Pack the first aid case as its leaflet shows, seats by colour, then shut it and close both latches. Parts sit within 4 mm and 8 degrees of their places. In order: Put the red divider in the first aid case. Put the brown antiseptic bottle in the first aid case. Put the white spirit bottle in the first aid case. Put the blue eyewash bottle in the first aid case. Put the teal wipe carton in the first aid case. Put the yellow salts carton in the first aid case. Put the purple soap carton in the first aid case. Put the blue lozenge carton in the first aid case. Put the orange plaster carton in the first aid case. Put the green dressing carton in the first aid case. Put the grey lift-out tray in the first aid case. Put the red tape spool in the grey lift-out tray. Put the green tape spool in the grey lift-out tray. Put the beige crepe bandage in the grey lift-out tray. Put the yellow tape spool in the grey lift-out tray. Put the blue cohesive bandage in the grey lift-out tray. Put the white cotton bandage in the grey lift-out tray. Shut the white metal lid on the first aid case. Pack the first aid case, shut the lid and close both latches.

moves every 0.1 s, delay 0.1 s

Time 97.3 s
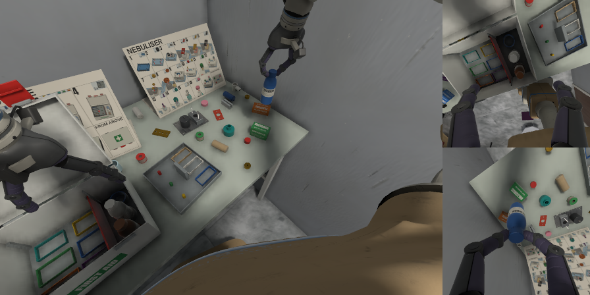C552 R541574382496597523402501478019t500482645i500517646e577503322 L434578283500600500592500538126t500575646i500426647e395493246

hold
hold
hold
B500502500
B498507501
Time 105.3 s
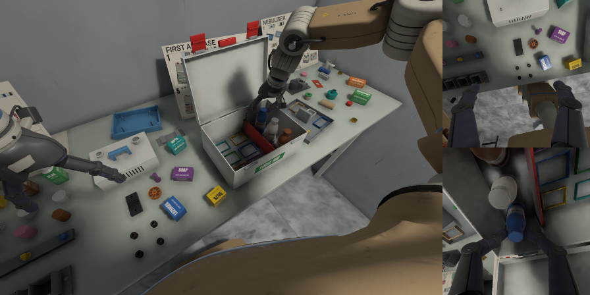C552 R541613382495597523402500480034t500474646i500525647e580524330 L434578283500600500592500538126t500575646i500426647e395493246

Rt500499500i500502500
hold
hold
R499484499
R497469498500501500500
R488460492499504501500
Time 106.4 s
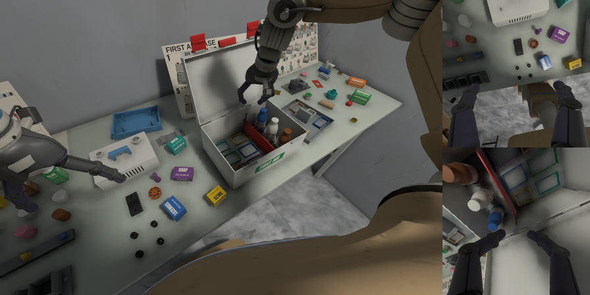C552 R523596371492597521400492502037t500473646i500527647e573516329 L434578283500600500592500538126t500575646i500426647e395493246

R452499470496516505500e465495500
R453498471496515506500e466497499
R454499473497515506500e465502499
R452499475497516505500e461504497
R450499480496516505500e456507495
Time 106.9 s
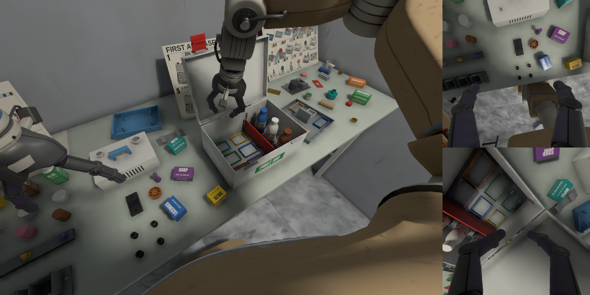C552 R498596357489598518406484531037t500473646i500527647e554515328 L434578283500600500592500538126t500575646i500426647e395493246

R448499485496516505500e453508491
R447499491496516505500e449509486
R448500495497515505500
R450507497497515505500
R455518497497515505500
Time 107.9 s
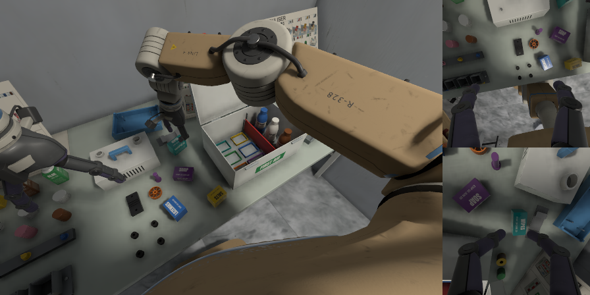C552 R461619352485598513427480565037t500473646i500527647e515537313 L434578283500600500592500538126t500575646i500426647e396493246

hold
hold
R503498499
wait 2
R504499499
R506499499
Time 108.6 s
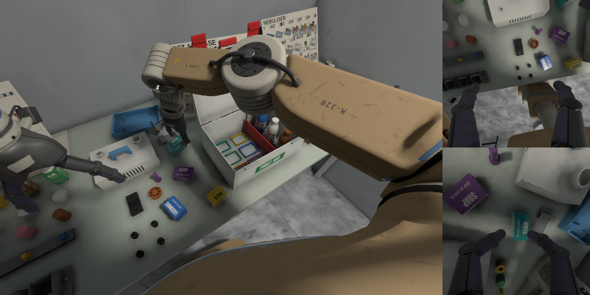C552 R461621353485598514427480565037t500473646i500527647e515539313 L434578283500600500592500538126t500575646i500426647e396493246

hold
hold
hold
Rt500502501i500506500
Rt500512501i500525500
Rt500512501i500533500
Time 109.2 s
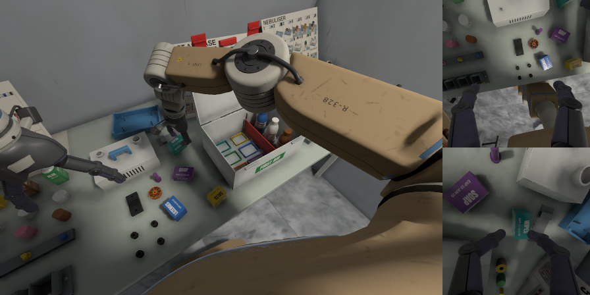C552 R461622353485598514427480565039t500474646i500530647e516538314 L434578283500600500592500538126t500575646i500426647e396493246

Rt500514499i500528499
Rt500511499i500516499
Rt500508499
Rt500504499
hold
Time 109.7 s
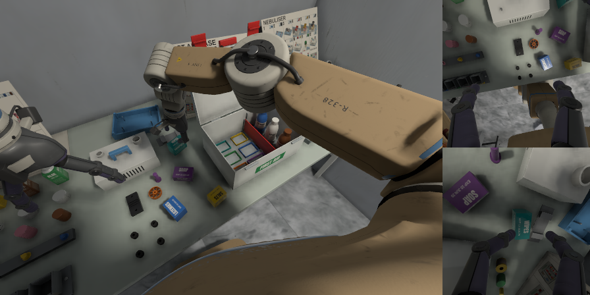C552 R461622353485598514427480565052t500493646i500562647e516538314 L434578283500600500592500538126t500575646i500426647e396493246

hold
R504508497
R506518497
R505522497
R504521498
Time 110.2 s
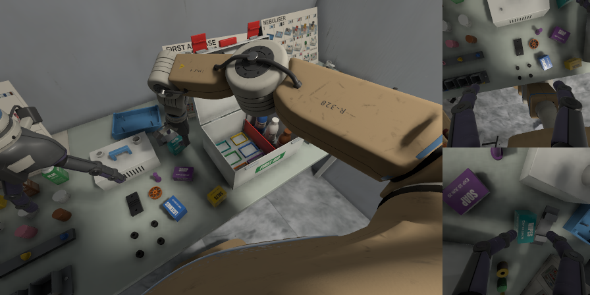C552 R462628352485598514427480565052t500493645i500562647e517542314 L434578283500600500592500538126t500575646i500426647e396493246

R503517498
R502514498
R502507498
hold
hold
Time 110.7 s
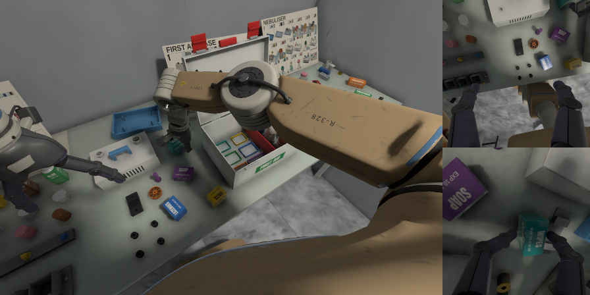C552 R462635352485598514427480565052t500493645i500562647e515547312 L434578283500600500592500538126t500575646i500426647e396493246

hold
hold
hold
R502498498
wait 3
Rt500512493i500492500
hold
Rt500510494i500492500
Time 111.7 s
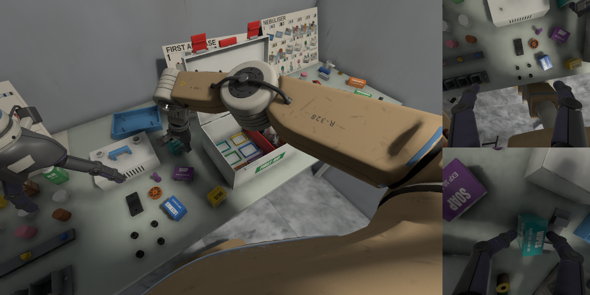C552 R462634352485598514427480565042t500499642i500559647e515547312 L434578283500600500592500538126t500575646i500426647e396493246

Ri500494500
Rt500502499i500495500
Ri500492500
Rt500502500i500491499
Ri500490499
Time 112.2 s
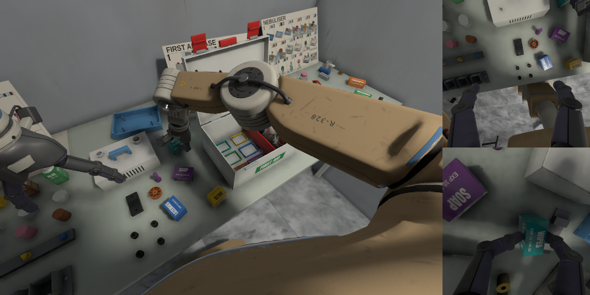C552 R462634352485598514427480565031t500504639i500553646e515547312 L434578283500600500592500538126t500575646i500426647e396493246

Rt500502500i500489499
Rt500503499i500489500
Ri500488501
hold
R503497498
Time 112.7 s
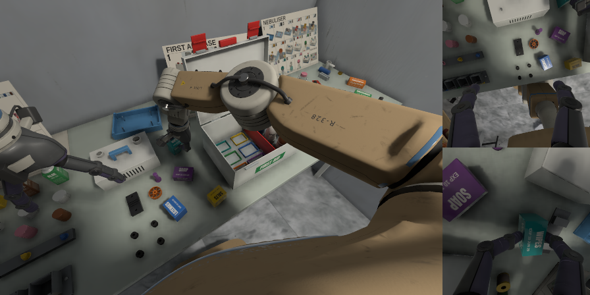C552 R462634352485598514427480565031t500504640i500551646e515547312 L434578283500600500592500538126t500575646i500426647e396493246

R503484498
R502470498
R503456498500501500500e506470508
R503449498499503500500e504466503
R503444499499504499500
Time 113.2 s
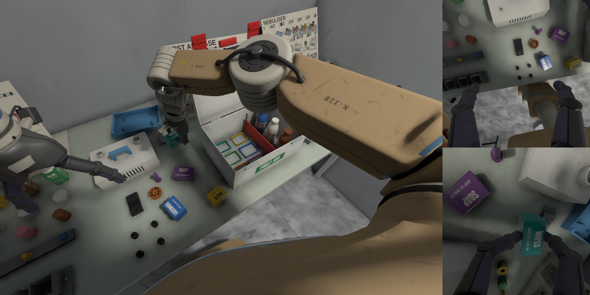C552 R462618352485598514428479566031t500503641i500550647e519535316 L434578283500600500592500538126t500575646i500426647e396493246

R504445497499505499500
R510447494499506499500
R521454491498506499500e520463506
R535468487498506499500e539461515
R548483483498506499500e550470520
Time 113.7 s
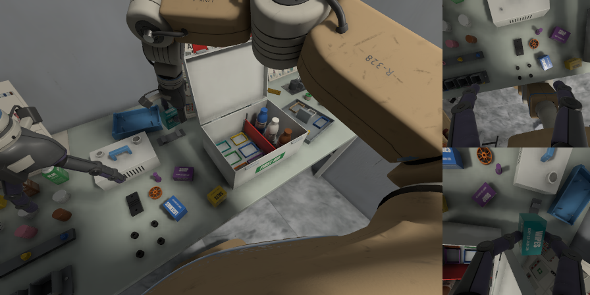C552 R470593349488598514435481573031t500503641i500550647e528516318 L434578283501600500592500538126t500575646i500426647e396493246

R553493480498506500500e554484521
R553497480498506500500e550488515
R554499482498506499500e548489510
R552501488498506498500e544494507
R544507506498506498500e534504507
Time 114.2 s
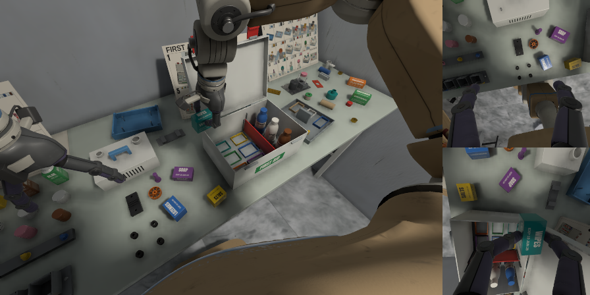C552 R496592341489598514443482580031t500503641i500550647e555508326 L434578283500600500592500538126t500575646i500426647e395493246

R532515522498506499500e521513508
R518532521498504499500e508521509
R508545511e499532511
R502551503e494535510
R501550499
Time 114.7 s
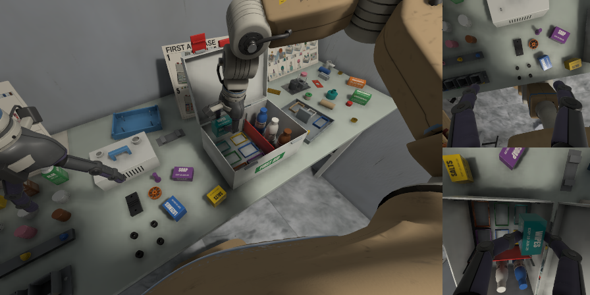C552 R505610349491599512447485584031t500503641i500550647e560520330 L434578283500600500592500538126t500575646i500426647e395493246

R500543499
R499536500
R498527502
R497520503
R499511501
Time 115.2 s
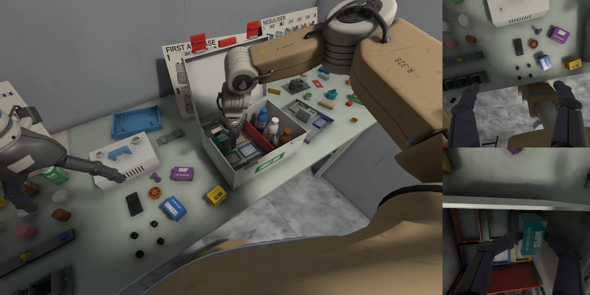C552 R504628350492599512447485584031t500503641i500550647e556533332 L434578283500600500592500538126t500575646i500426647e395493246

hold
hold
R500498499
R500498499501501500500
R498498500501501498500
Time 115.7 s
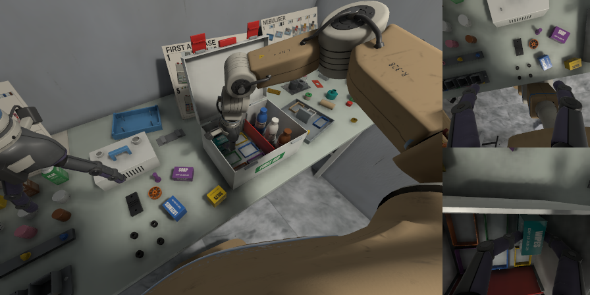C552 R504629350491599513448484584031t500503641i500550647e556533332 L434578283500600500592500538126t500575646i500426647e395493246

R497499501501501497500
R497500500
R500502499
R501503499
R501504500
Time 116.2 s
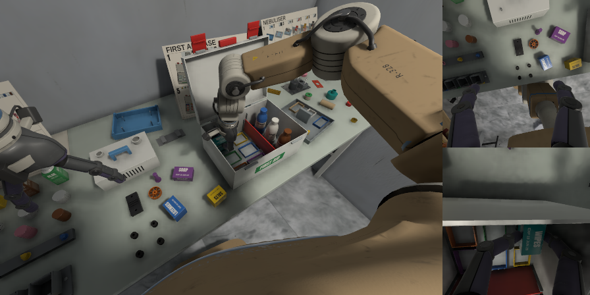C552 R504631351494599514448485584031t500502641i500550647e553534332 L434578283500600500592500538126t500575646i500426647e395493246

R500504499
R500504499
hold
R500500499
hold
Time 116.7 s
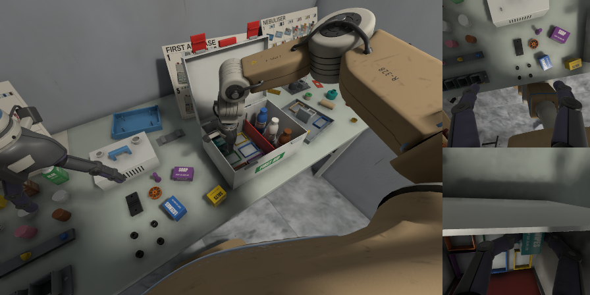C552 R503632351494599514448485584030t500502641i500550647e553535332 L434578283500600500592500538126t500575646i500426647e395493246

hold
Rt500493504i500504500
Rt500488505i500507500
Rt500488505i500510499
Rt500494503i500512499
Rt500502499i500512498
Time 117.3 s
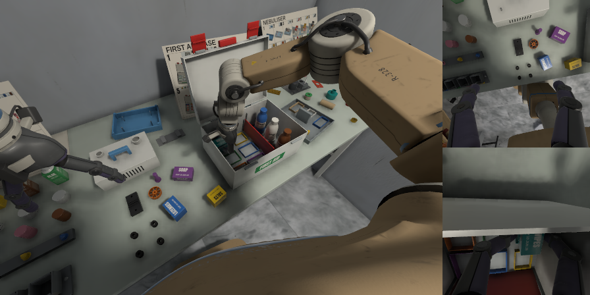C552 R503633351494599514448485584044t500491646i500552647e553536332 L434578283500600500592500538126t500575646i500426647e395493246

Rt500505498
Rt500505498i500510497
Ri500508497
Ri500507496
Ri500506497
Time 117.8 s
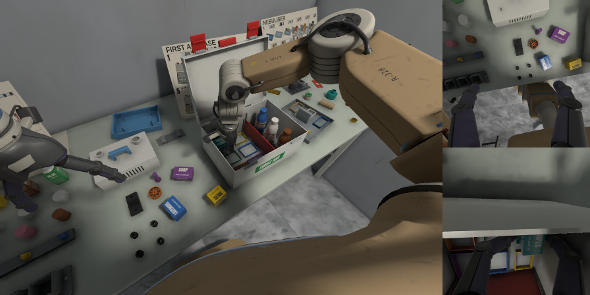C552 R504633351494599514448485584041t500496645i500553647e553536332 L434578283500600500592500538126t500575646i500426647e395493247

hold
hold
R500483500i500509500
R500468499i500507501
R500456499i500505501e505472498
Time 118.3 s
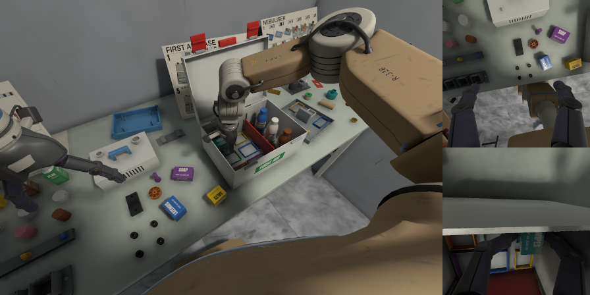C552 R504629351494599514448485584040t500496645i500553646e554532332 L434578283500600500592500538126t500575646i500426647e395493246

R500448499i500504501e505466496
R503444497i500502500e507465494
R507446493500499500500i500501500e512467493
R520459483501495501500t500499500i500498499
R533472474501492502500t500498500
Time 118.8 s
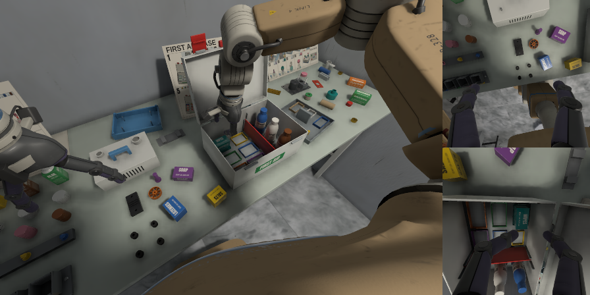C552 R506603349493599515447484583043t500496645i500556647e563515329 L434578283500600500592500538126t500575646i500426647e396493246

R540488468501490502500
R541497467501490502500t500498501
R535501471501491502500
R527502477500493501500
R515501486
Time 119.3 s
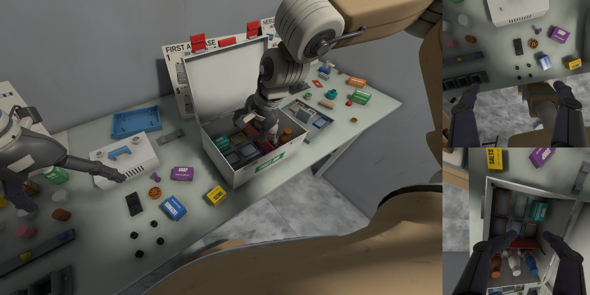C552 R524599334485598516435478573044t500493645i500554647e585515326 L434577283500600500592500538126t500575646i500426647e395493246

R505499494
Re499496499
hold
hold
B499501500
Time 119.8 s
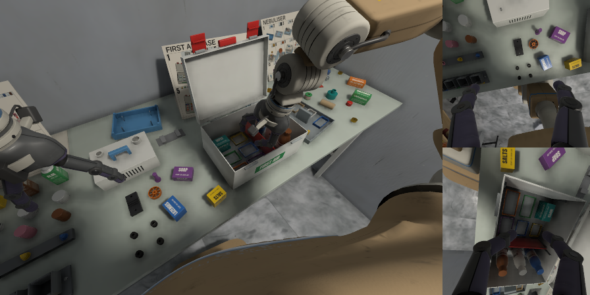C552 R526599332486598515433479572044t500493646i500554647e587514326 L434577283500600500592500538126t500575646i500426647e395493246

B496507500
B491517499
R498498497501500500500 B485528499
R497497496 B480538499
B477543498
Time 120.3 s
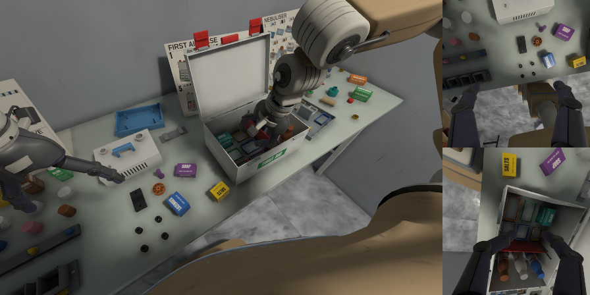C553 R526600331485598516433479571044t500493646i500554647e583514323 L433577282500600500592500538126t500575646i500426647e392493243

B475547497
B475546498
B477541499
B482533499
B488522499
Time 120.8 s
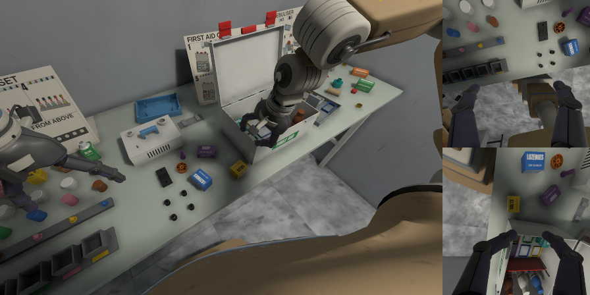C552 R527599333486598516434478572044t500493646i500554647e586514325 L434577284500600500592500538126t500575646i500426647e395493246

B494511499
hold
hold
hold
hold
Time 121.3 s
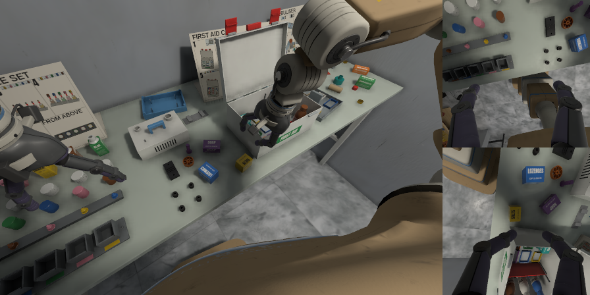C552 R526600332485598516434479572044t500493646i500554647e586514325 L433577283500600500592500538126t500575646i500426647e395493246

R499509495
R499522494
R499534496500499500500
R499540498
R500542498
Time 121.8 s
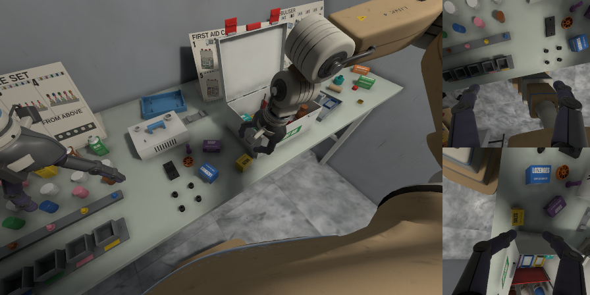C552 R526611331486598515433479571044t500493646i500554647e584523329 L433577283500600500592500538126t500575646i500426647e395493246

R500535498
R501520498
R501506499
hold
hold
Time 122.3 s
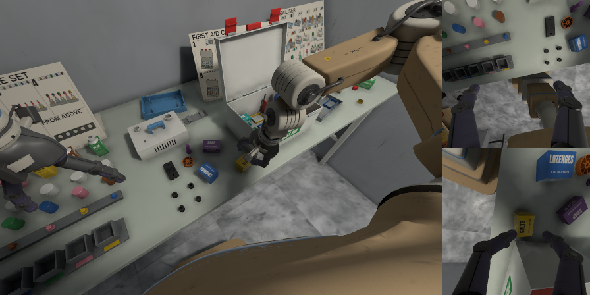C552 R526623331486598516433479571044t500493646i500554647e583531330 L434577283500600500592500538126t500575646i500426647e395493246

hold
hold
R498499498
R497499499e494498501
Re496497501
hold
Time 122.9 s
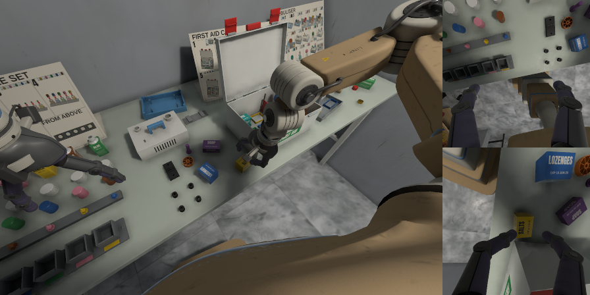C552 R526624331485598516433479571044t500493646i500554647e582530331 L434578283500600500592500538126t500575646i500426647e395493246

hold
hold
Ri500507500
hold
Ri500507500
Ri500505500
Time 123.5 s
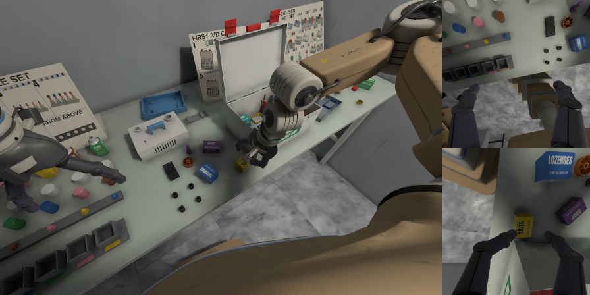C552 R526624331485598516433479571050t500493646i500560647e582531331 L434578283500600500592500538126t500575646i500426647e395493247

hold
hold
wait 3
R500508498
R501517498
R501521498
